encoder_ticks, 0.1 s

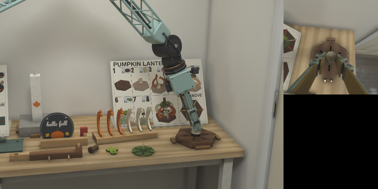R joints -14 60 76 -16 23 30, 1071 221 80, 38 -2 -93, -5 -100 0, 36. Torso joints 191. Camera 496 -1326 728, 21 93 -31, 98 -22 2
1889,2732,2918,1866,2308,2395,36,191

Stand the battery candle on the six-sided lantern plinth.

1889,2733,2917,1866,2309,2395,0,191
